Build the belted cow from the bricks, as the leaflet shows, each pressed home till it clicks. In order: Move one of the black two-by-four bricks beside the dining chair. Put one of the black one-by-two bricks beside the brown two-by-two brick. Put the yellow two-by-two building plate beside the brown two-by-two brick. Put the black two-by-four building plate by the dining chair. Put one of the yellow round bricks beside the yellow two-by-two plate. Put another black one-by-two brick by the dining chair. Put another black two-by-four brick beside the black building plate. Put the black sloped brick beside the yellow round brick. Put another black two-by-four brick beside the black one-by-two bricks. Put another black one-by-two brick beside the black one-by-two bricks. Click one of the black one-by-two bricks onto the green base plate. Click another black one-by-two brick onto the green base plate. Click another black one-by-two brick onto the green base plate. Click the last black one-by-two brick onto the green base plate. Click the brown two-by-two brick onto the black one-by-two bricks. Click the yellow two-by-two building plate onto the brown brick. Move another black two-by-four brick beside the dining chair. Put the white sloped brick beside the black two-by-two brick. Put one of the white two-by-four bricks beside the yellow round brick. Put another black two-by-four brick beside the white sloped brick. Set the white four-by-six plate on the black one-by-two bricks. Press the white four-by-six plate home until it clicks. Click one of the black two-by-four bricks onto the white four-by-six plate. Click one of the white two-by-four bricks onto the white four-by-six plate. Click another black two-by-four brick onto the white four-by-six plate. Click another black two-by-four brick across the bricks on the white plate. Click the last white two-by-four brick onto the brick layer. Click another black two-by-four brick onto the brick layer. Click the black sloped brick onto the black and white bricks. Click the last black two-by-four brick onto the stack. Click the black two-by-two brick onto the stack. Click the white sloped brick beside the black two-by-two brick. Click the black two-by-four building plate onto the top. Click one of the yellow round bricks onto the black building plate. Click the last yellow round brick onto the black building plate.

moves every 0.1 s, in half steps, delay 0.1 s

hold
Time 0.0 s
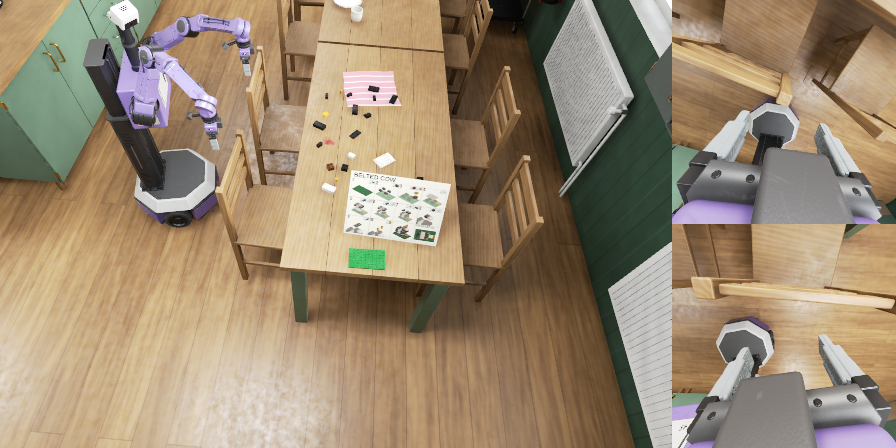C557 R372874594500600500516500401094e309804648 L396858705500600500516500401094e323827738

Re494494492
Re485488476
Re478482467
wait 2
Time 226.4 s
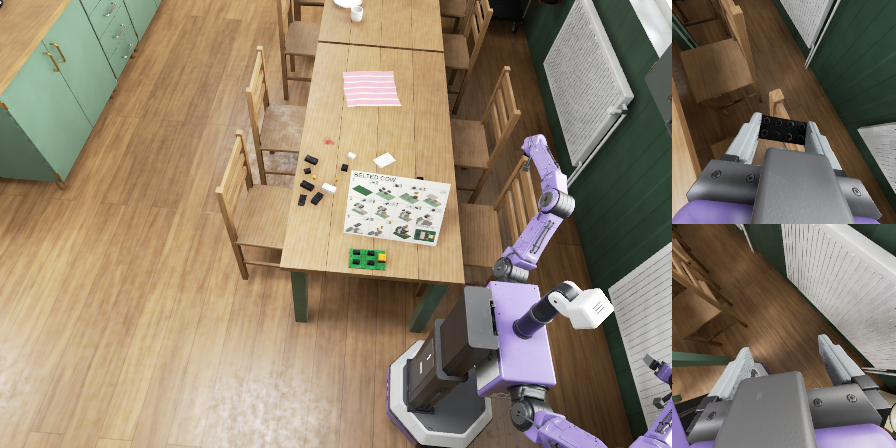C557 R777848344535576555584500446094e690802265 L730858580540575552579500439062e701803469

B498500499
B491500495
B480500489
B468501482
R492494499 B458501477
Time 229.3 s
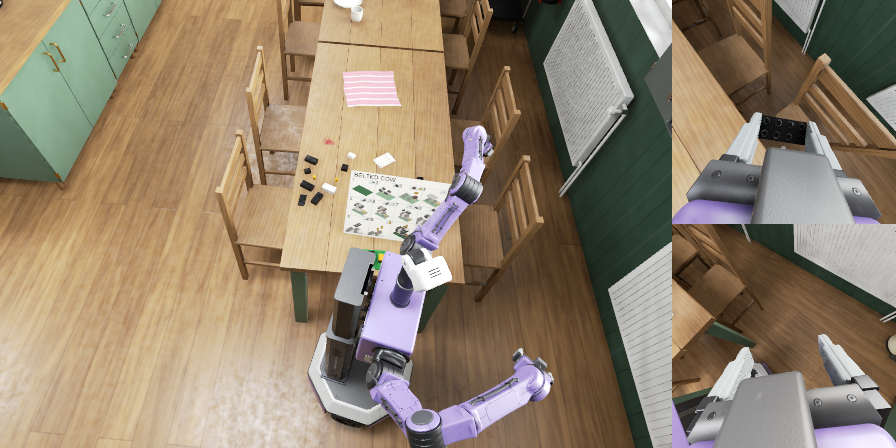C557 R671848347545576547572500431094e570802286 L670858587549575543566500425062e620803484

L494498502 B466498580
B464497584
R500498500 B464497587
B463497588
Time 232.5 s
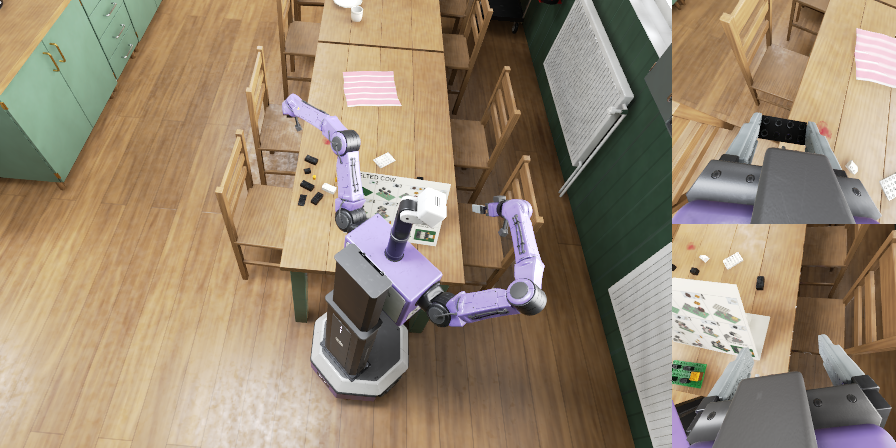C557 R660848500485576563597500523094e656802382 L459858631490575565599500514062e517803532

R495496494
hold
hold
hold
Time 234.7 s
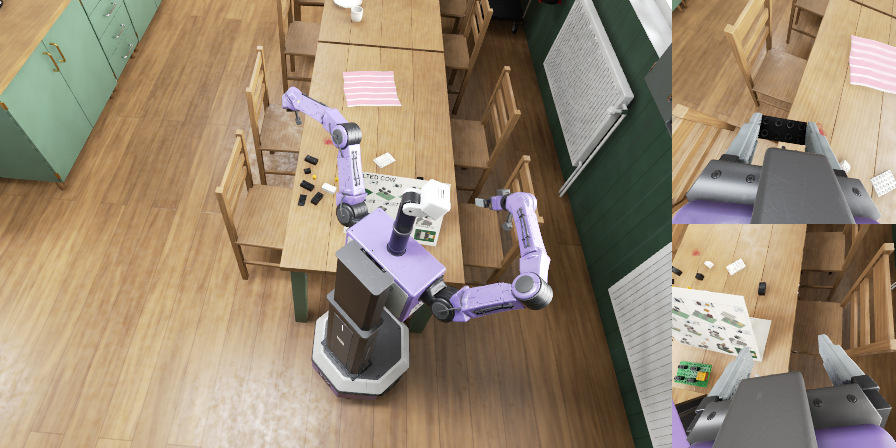C557 R660839499485576563597500522094e655793381 L459850631491575565599500514062e517794532

L532550493497516500500
L552584489497524500500e499498498
L565606487497532500500e499504506
L574622485497538500500e496510511
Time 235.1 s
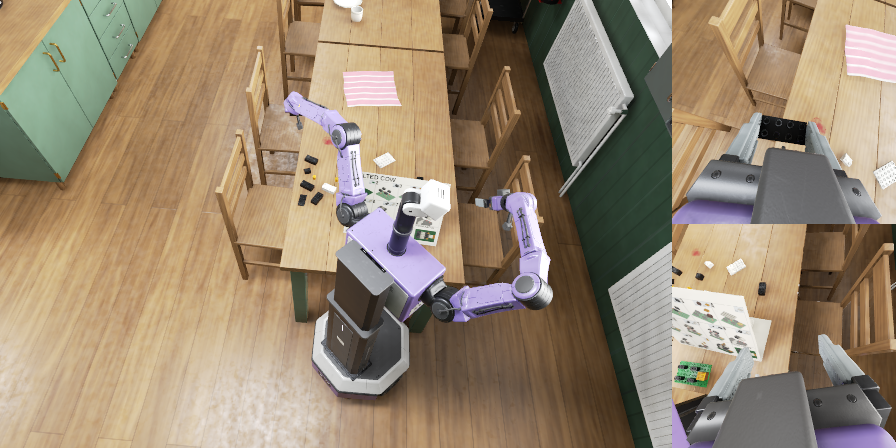C557 R660839499485576563597500522094e655793381 L464857630496576565600500505062e517794532

L577628483496540501500e497518520
L578630482494540499500e490524523
L578630482494540499500e482528523
L578630482496540501500e472530523
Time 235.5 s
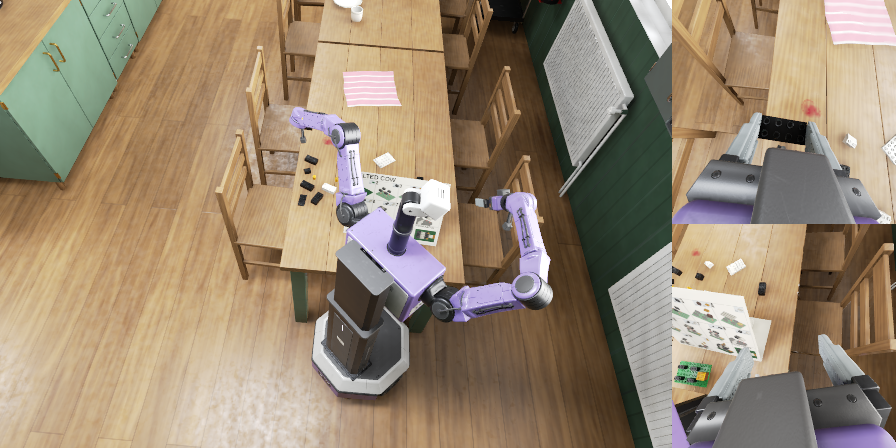C557 R660839499485576563597500522094e655793381 L476877628510577563599500484062e517796534

L577628480496540501500e466536525
L577628480496540501500e465540526
L573624481496538501500e466546528
L564612485498534501500e466548528
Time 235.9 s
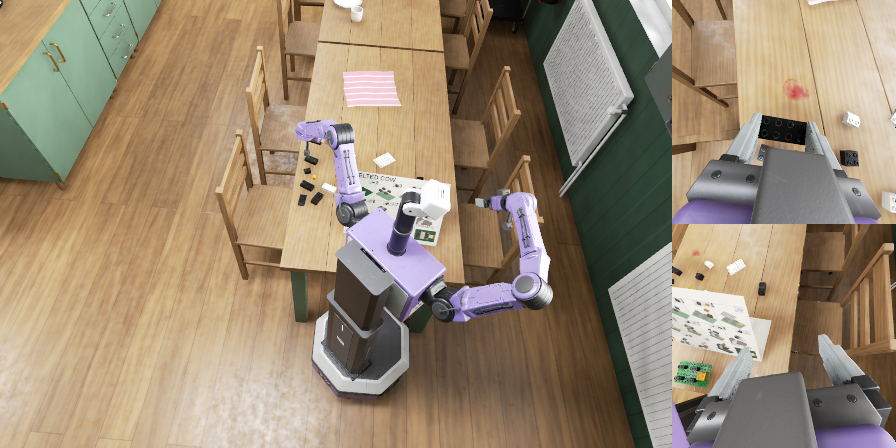C557 R660839499485576563597500522094e655793381 L487897625522579557593500464062e512801538

L549594489502526499500e467544522
L531574492503518498500
L521558494506510495500
L510548497508506497500
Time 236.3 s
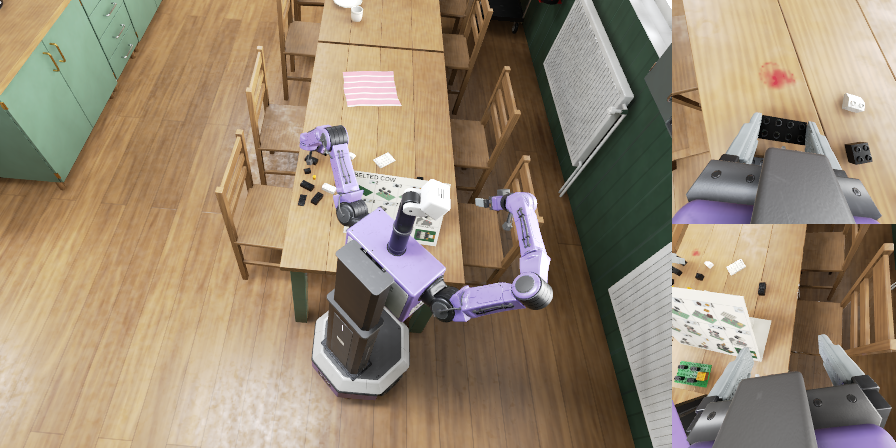C557 R660839499485576563597500522094e655793381 L495913623531578554587500450062e506810542

L507542500509502496500e475528506
L503530500e486522508
hold
hold
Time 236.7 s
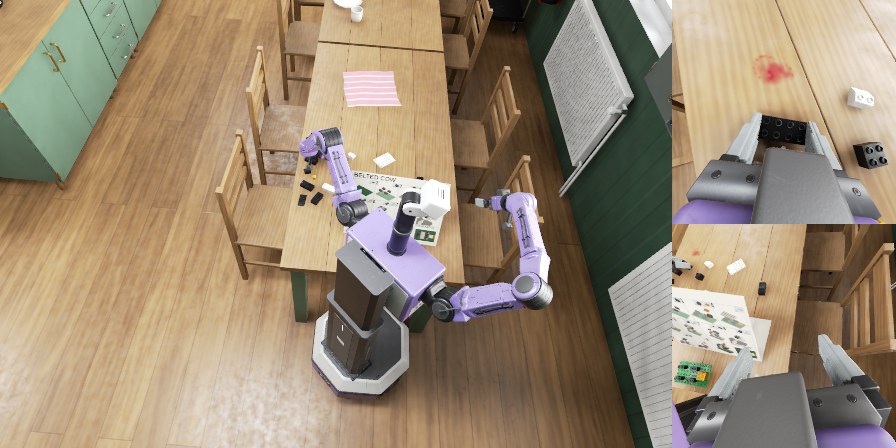C557 R660839499485576563597500522094e655793381 L496919623533575557586500449062e502813543

hold
hold
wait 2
L500500500500500500513
hold
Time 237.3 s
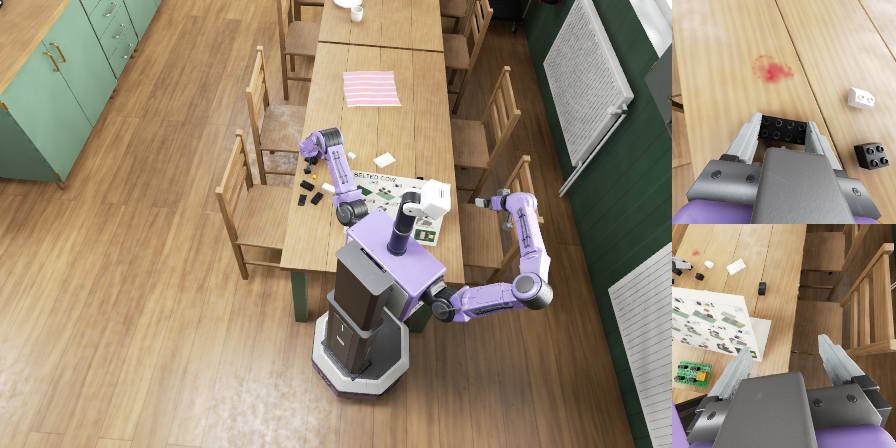C557 R660839499485576563597500522094e655793381 L496919623533575557586500450062e502813544

hold
hold
L500494500
L500472500
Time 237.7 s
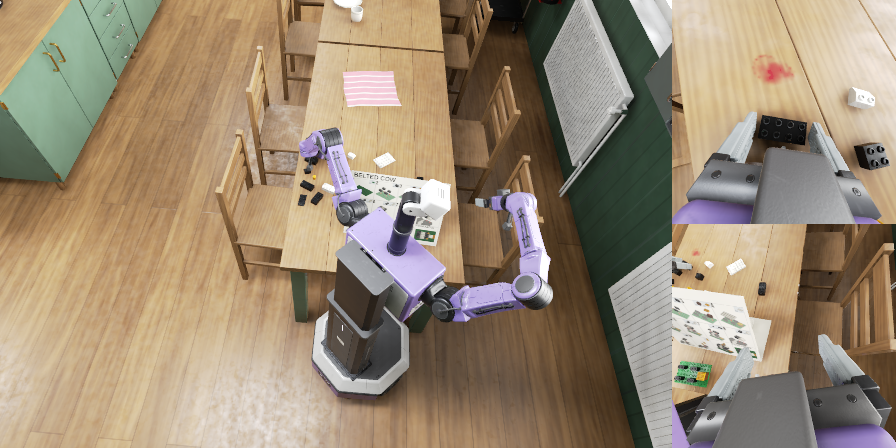C557 R660839499485576563597500522094e655793381 L496919623533575557586500450075e502813543

L504448499498500501500
L522432499489502506500
R502500499 L542434499480504513500
L563456498469506518500
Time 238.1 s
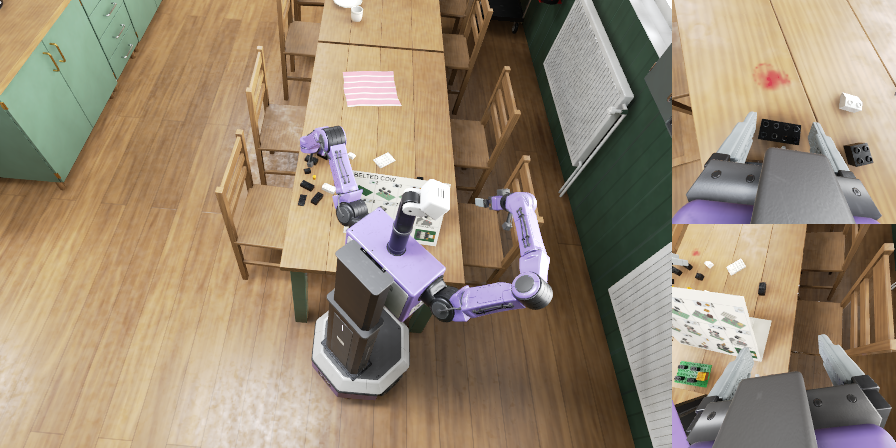C557 R659839499485576563597500522094e655793381 L497912623533577555586500449075e505809542

L576480498462506523476
L582500499459506525500
L583508498459508525500e633530521
L585510497459508525500e625542517
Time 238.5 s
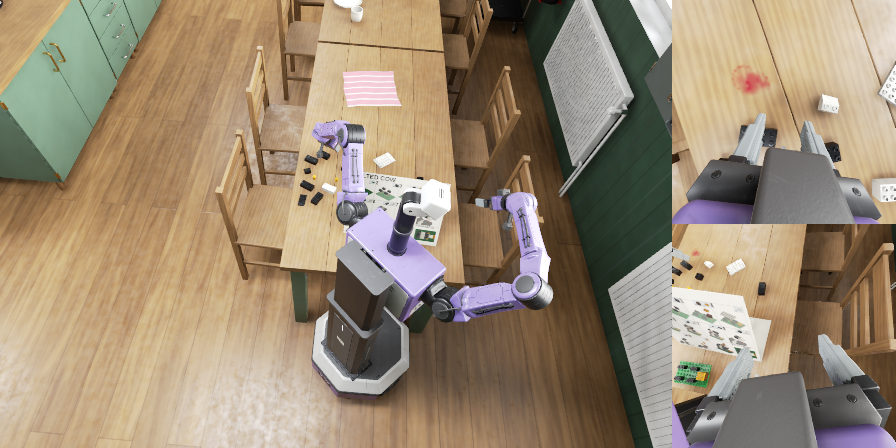C557 R660839499486576563597500522094e655793381 L509908623524589538584500446051e523806543

L585510497457508527500e612550514
L584510495459506528500
L581510495459506528500
L572514496465504526500
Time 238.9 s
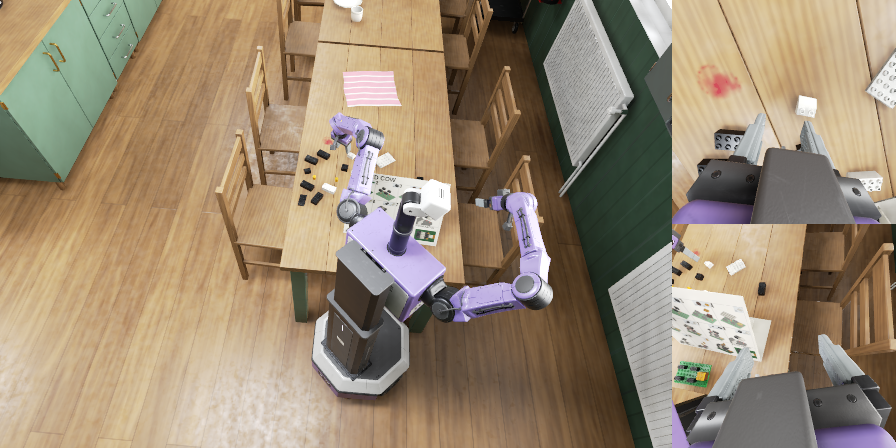C557 R660839499486576563597500522094e655793381 L522909623512598516582500443051e541813546

L560518497471504521500
L540516497481502514500
L522510499489502508500
hold
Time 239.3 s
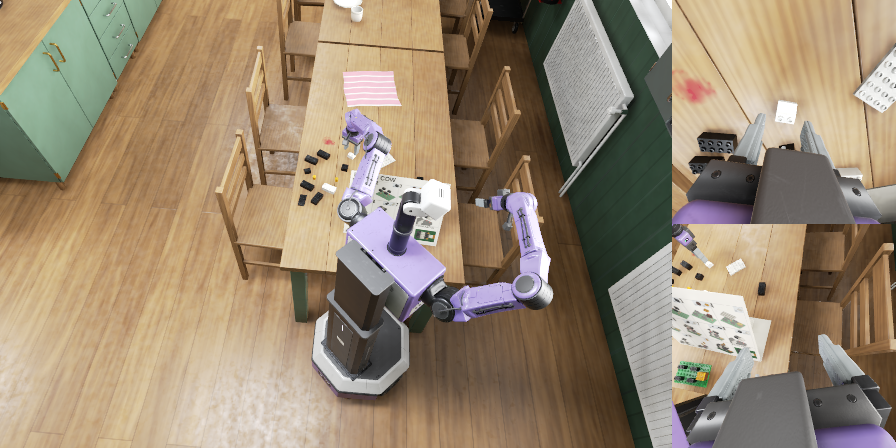C557 R660840499485576563597500522094e655793381 L531912622500600501581500441051e549821548

hold
hold
L500500500
L500502500502500499495
L498518501
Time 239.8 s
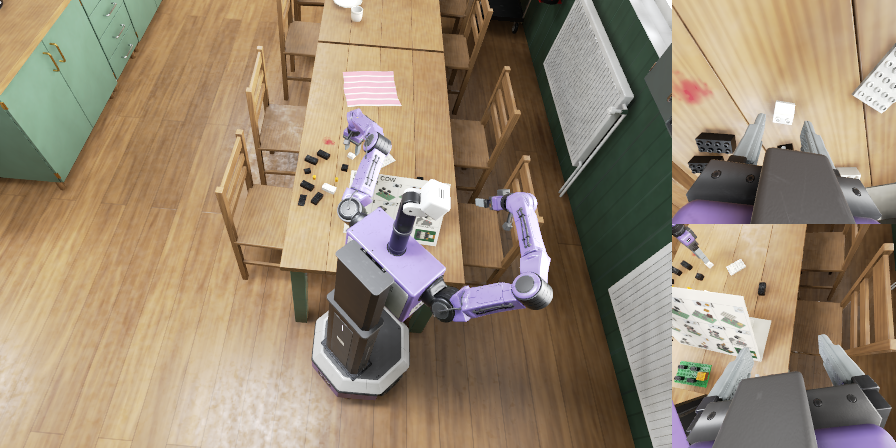C557 R660839499485576563597500522094e655793381 L531912622499600500580500441049e550822548

L498536501502498499500
L498550501
L500552500
L500540500
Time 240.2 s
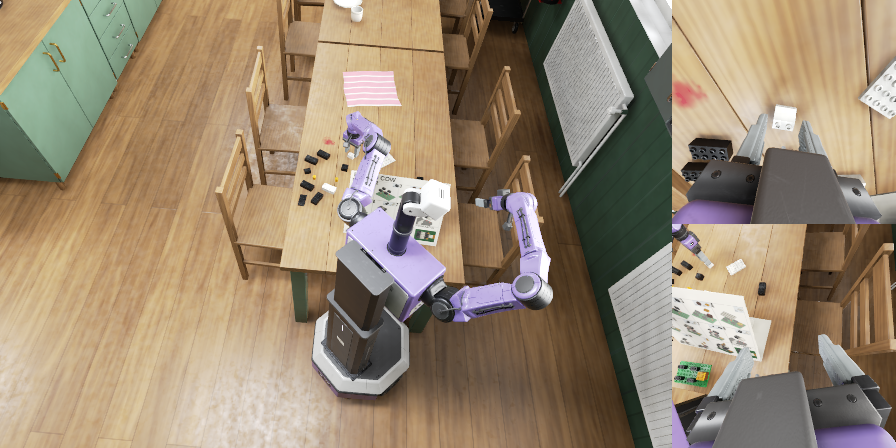C557 R660839499485576563597500522094e655793381 L531918622500600500581500441046e549826549

hold
hold
hold
hold
L500500500500500500460
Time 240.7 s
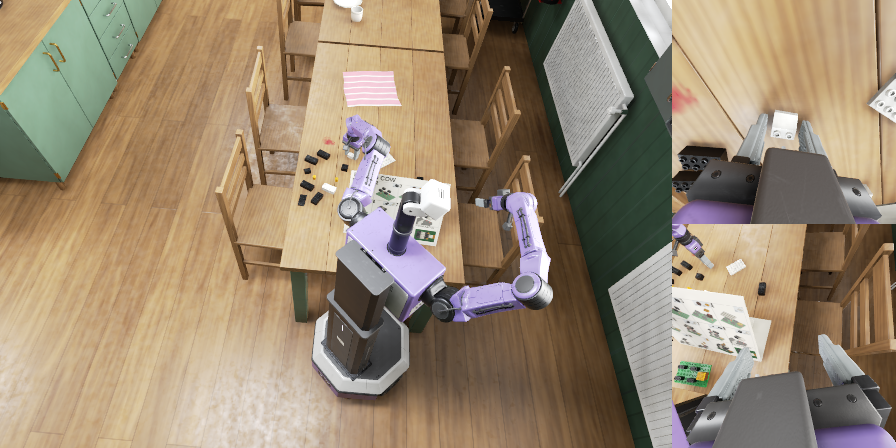C557 R660839499485576563597500522094e655793381 L531921622500600501581500441046e549827550

L500500500500500500460
L500498500500500500469
hold
L499484498
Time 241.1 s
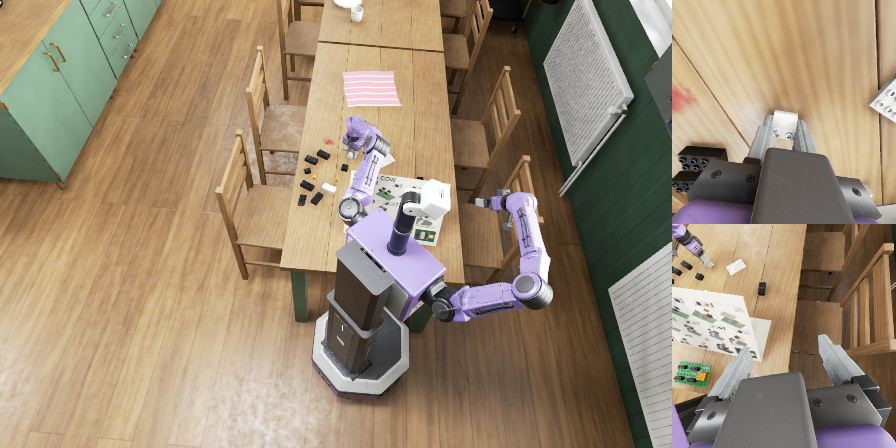C557 R660839499485576563597500522094e655793381 L531921622500600500581500441030e549827550

L495456496e506478491
L477438482500498500500
L445434459500496500500
L412448436500494500500
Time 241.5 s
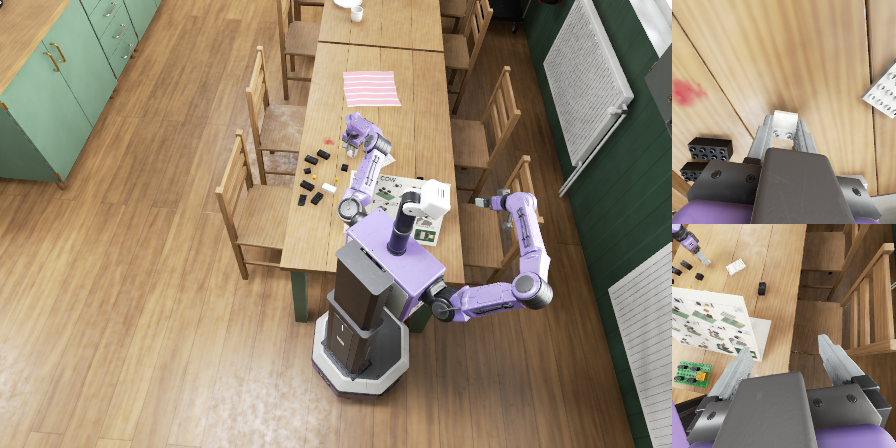C557 R660840499485576563597500522094e655793381 L528914620500600501581500442030e550822548

L390466420497494500500
L386484418497494500500e474448482
L397500425497494500500
L421514441
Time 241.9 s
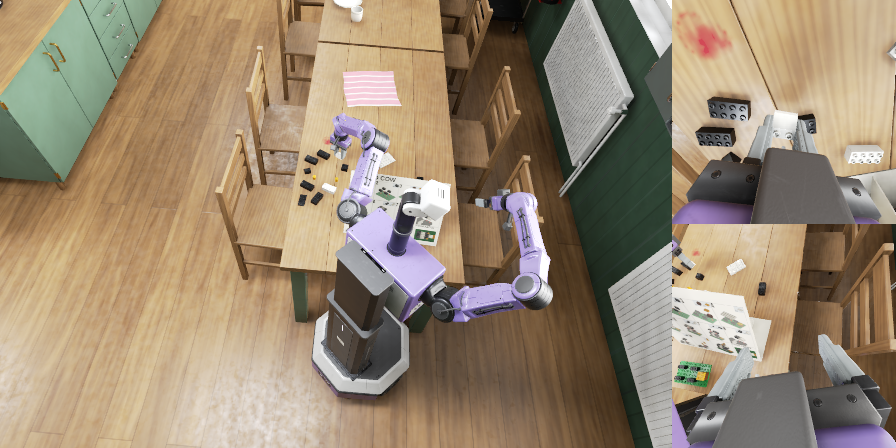C557 R660839499485576563597500522094e655793381 L513910610501600500583500444030e547814545

L447526459
L471536477
L483542488501498502500
L491544494
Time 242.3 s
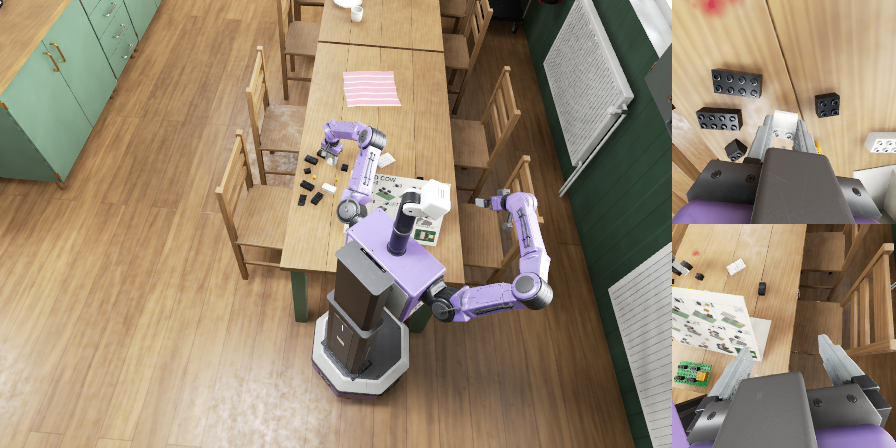C557 R660839499485576563597500522094e655793381 L505914603500600500584500445030e543812545

L496546498
L499538498500500500500
L500526500
hold
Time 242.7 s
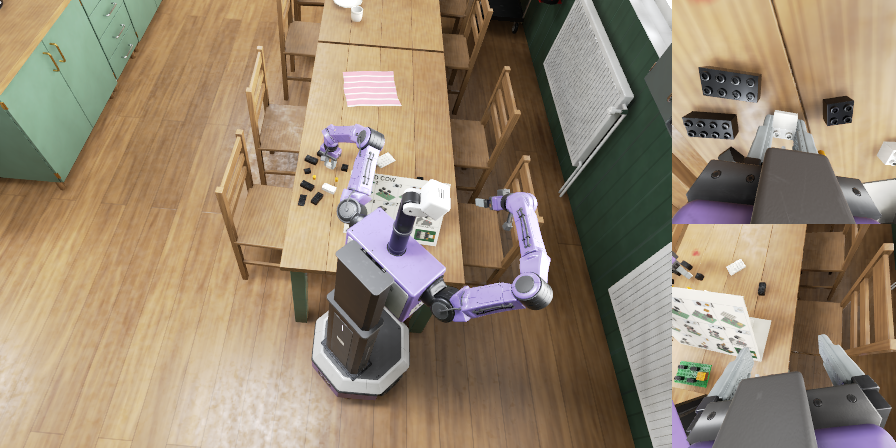C557 R660839499485576563597500522094e655793381 L504920603500600500584500446030e542815547

hold
hold
hold
L500498500500500500513
hold
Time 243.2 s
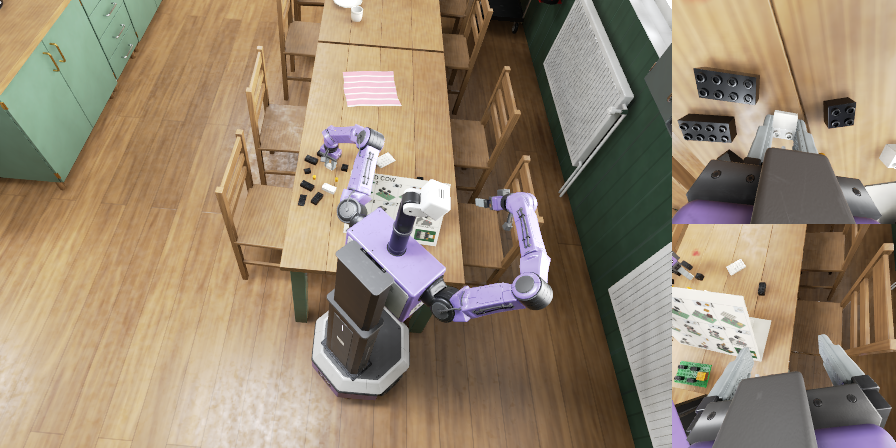C557 R660839499485576563597500522094e655793381 L504921603500600500584500446031e542816547

hold
hold
L500494500
L500472500e510490493
L505444496498498501540
